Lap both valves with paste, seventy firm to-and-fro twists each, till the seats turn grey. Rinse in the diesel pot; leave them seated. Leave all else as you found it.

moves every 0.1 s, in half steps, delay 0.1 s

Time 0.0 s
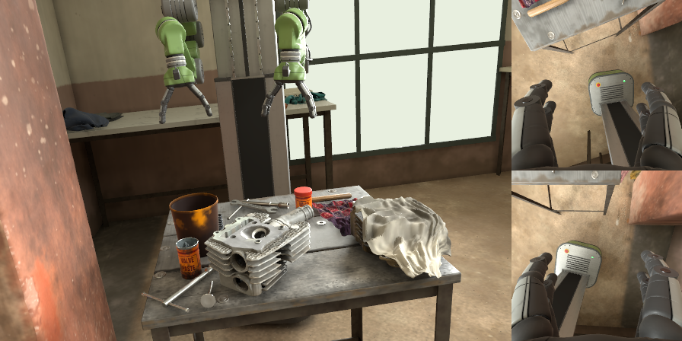C517 R440542553506599489402504483126t518426647i518574647m482574647r482426647e434512630 L520546547490599494403492525126t518574647i518426647m482426647r482574647e534511622

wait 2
L502500498498498498500
L507500495498496498500
L511500493497492495500
R500498502 L517500490495488493500
L520500487491486491500e501500504
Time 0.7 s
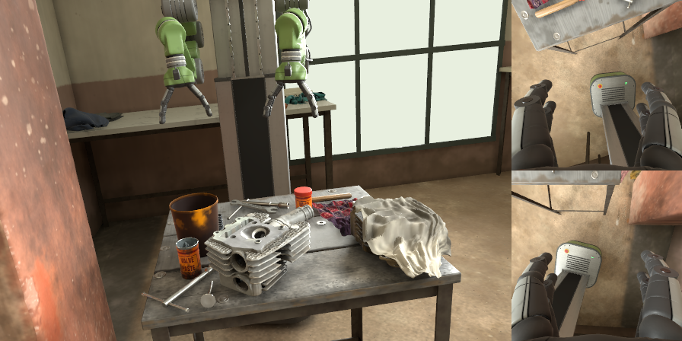C517 R440542553506599489402504483126t518426647i518574647m482574647r482426647e434512630 L522546545493599492402495520126t518574647i518426647m482426647r482574647e534512621

L525500483489482488500e501498506
L529498482487480488500e501500504
L532496476486476486500e501502504
L534492472482474485500e502502502
L537488469478472487500e501504504
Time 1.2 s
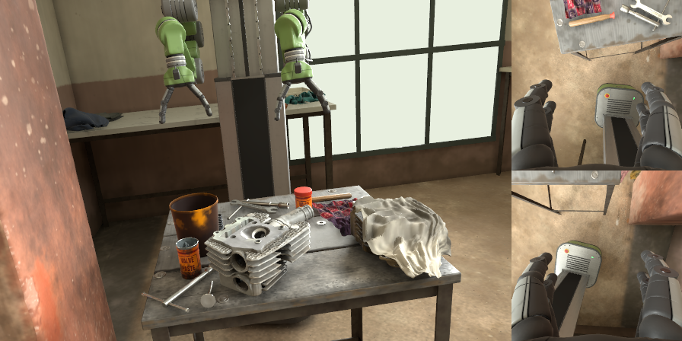C517 R439542553506599489402504483126t518426647i518574647m482574647r482426647e434512630 L530546539507598481400508501126t518574647i518426647m482426647r482574647e534512622

L539486465474470486500e501504504
L542480461472468486500e501502504
L542474459467466487500e501504504
L540468457461466491500e501506506
Re500498500 L539460455457466492500e503508508
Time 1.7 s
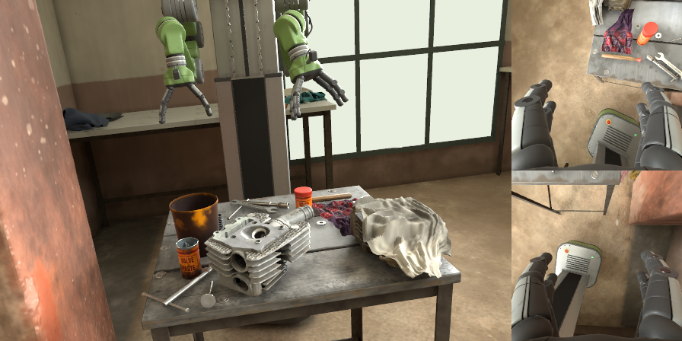C517 R439542553506599489402504483126t518426647i518574647m482574647r482426647e434512630 L541540528527588461406515468126t518574647i518426647m482426647r482574647e534513623

L537452453452468495500
L531444450448470499500e503506508
L527438451443472502500e503500510
L521432452439474506500e503502510
L512426455436478509500e503508510
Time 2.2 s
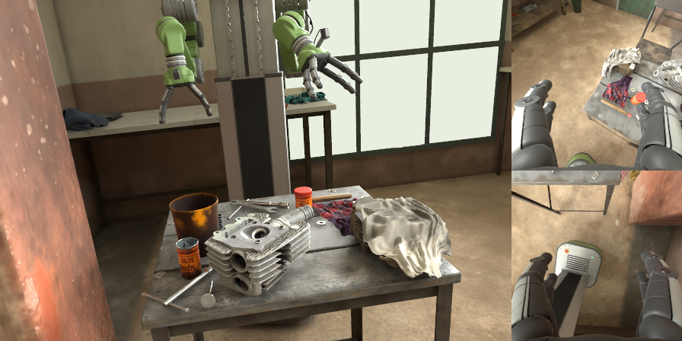C517 R440542553506599489402504483126t518426647i518574647m482574647r482426647e434512630 L550527515542566438419496442126t518574647i518426647m482426647r482574647e535514624

L504416458433484515500
L495412463433492519500e503506510
L484408468433498521500e504500513
Re500498500 L474406472432504525500e505506511
Re500496500 L465402479430512527500e503510508
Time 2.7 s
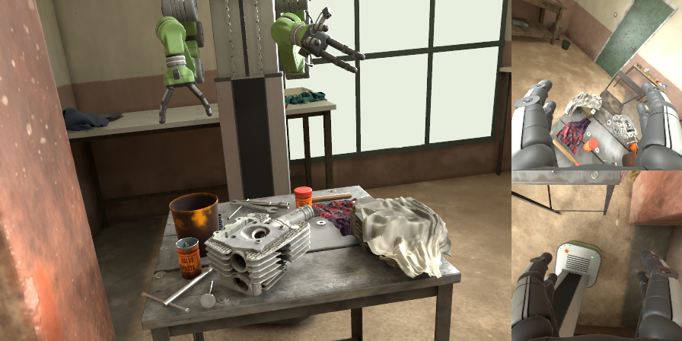C517 R440542553506599489402504483126t518426647i518574647m482574647r482426647e434512630 L550500502543522413432444452126t518574647i518426647m482426647r482574647e535516626

Re500496498 L454398486432522525500e503510510
L443394492433530517500
L433394501440534498500e500510500
L421406505449534473500e498504498
L408428508458534452500
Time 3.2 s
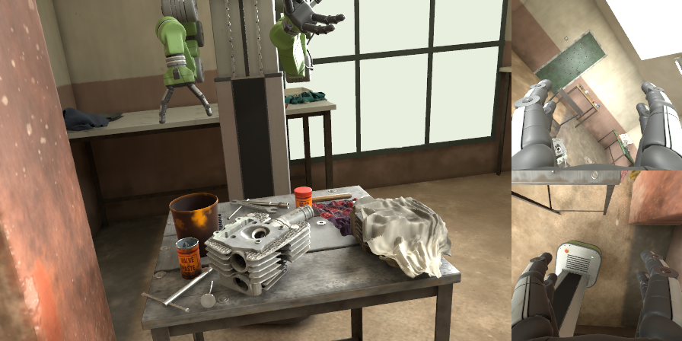C517 R440542553506599489402504483126t518426647i518574647m482574647r482426647e434512630 L534471499520471406435425509126t518574647i518426647m482426647r482574647e536519627

L396450508465534443500
L386470507472534442500
L380486508479538447500
L379498512488544452500
L383508514496546457500
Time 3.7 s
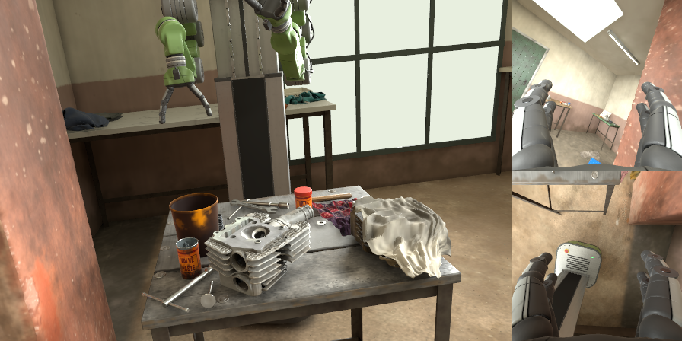C517 R440542553506599489402504483126t518426647i518574647m482574647r482426647e434512630 L502460501470450419419469549126t518574647i518426647m482426647r482574647e535521623

L395524512506544458500
L410540506514538457500
L428554498522530459500
L447564493526522459500
L467570489530514460500
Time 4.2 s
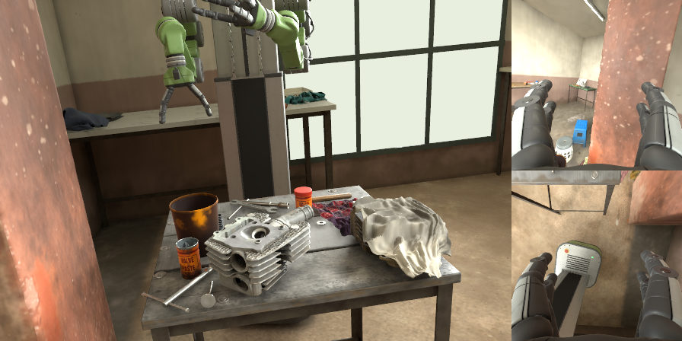C517 R439542553506599489402504483126t518426647i518574647m482574647r482426647e434512630 L476471503429478433433490574126t518574647i518426647m482426647r482574647e534510617

L486570484534506460500
L503570480533498462500
L517566478533492464500
L527560479533486468500
L537554479530482470500
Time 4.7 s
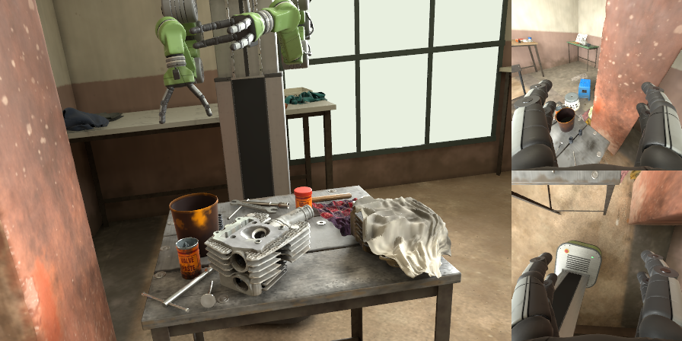C517 R439542553506599489402504483126t518426647i518574647m482574647r482426647e434512630 L476491498429523433430491571126t518574647i518426647m482426647r482574647e532505610

L545546482528480474500
L551538485523478477500
L551532485521476479500
L550524487519476480500
L550518491517476482500
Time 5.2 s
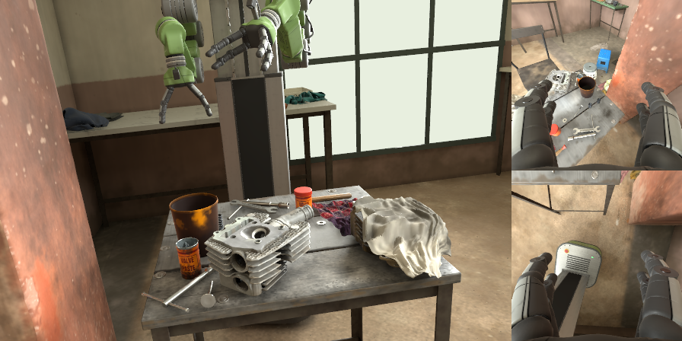C517 R439542553506599489402504483126t518426647i518574647m482574647r482426647e434512630 L489504492451553430416493554126t518574647i518426647m482426647r482574647e531505604

L545512494514478486500
L539508495512480487500
L533506498508484489500
L526504500505486493500
L520502501505490495500
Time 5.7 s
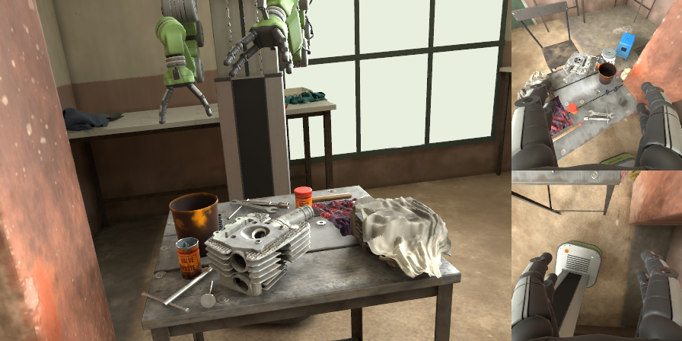C517 R439542553506599489402504483126t518426647i518574647m482574647r482426647e434512630 L500507490470564430408498538126t518574647i518426647m482426647r482574647e531504601

L512500502503494496500
L506500501
Le492558458
Le492558458
Le492558458
Le492558458
Le492558458
Le492558458
Le492558458
Le492558458
Le492558458
L501496504
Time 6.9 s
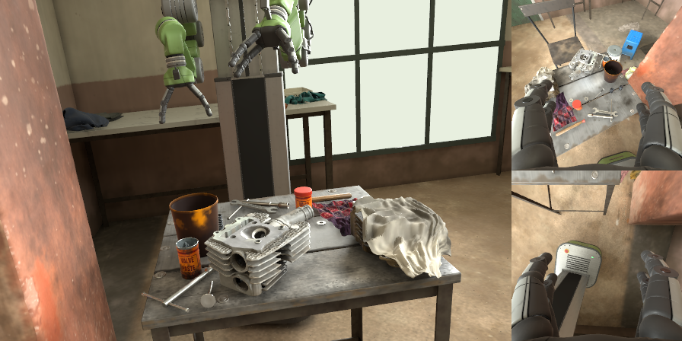C517 R439542553506599489402504483126t518426647i518574647m482574647r482426647e434512630 L503508490475567430406500533126t518574647i518426647m482426647r482574647e531504600

Le492558458
L499498504
Le492558458
Le492558458
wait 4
R498500502
R494502499499504504500
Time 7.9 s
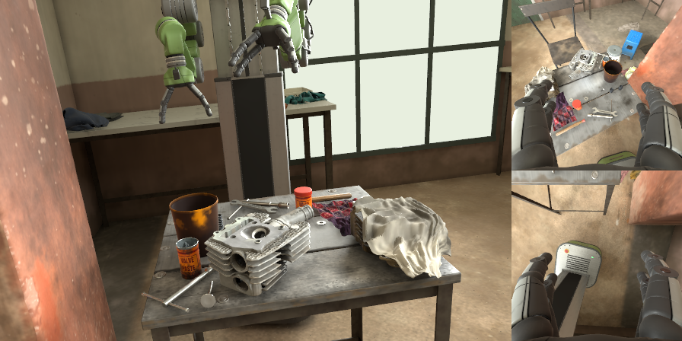C517 R439542553506599489402504483126t518426647i518574647m482574647r482426647e434512630 L503507491475567430406500533126t518574647i518426647m482426647r482574647e531504600

R486504496497508506500
R481506493497512508500
R473506490496514512500e500504498
R465508487494518515500e500502500
R460508484492522517500e500504502
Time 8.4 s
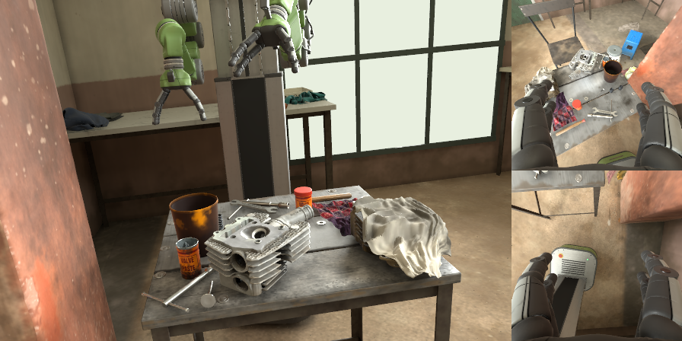C517 R434544551497599487400496493126t518426647i518574647m482574647r482426647e434513630 L503507491475567430406500533126t518574647i518426647m482426647r482574647e531504600

R454508480489524519500e500506502
R449506477485526520500e500508500
R445502474483530522500e500512498 Le500502498
R441498472480532526500e500512498
R436494467474532527500e500512498 Le500498500
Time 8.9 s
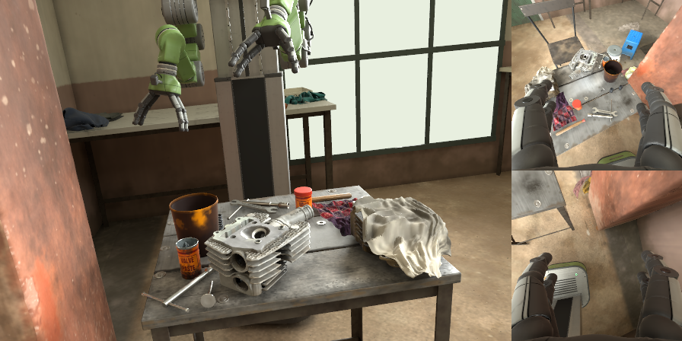C517 R419546544475594479404479520126t518426647i518574647m482574647r482426647e434515629 L503507491475567430406500533126t518574647i518426647m482426647r482574647e531504600

R434490465470532526500e500514500
R433482460464532527500e500514498 Le500500500
R435474457460532527500e500516498 Le500498500
R438464453452528526500e500514498
R442454450448524527500e500516500 Le500502498
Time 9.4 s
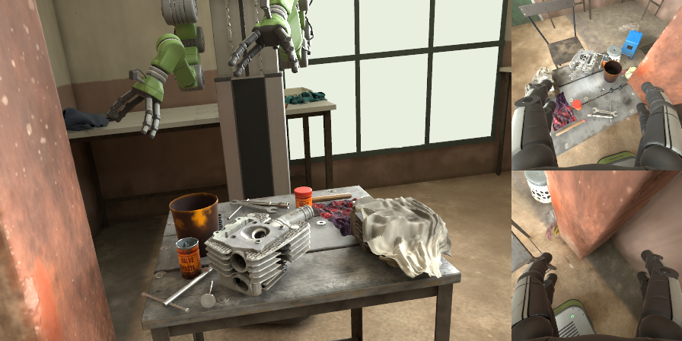C517 R402542534448578466420470552126t518426647i518574647m482574647r482426647e434518628 L503507491475567430406500533126t518574647i518426647m482426647r482574647e531504600

R449442447442520526500e500518498 Le500498500
R460428442436512526500e500514500
R472418440434504523500e500514500 Le500500500
R488406440432494523500e500516500 Le500498500
R504396442430486523500e500512502
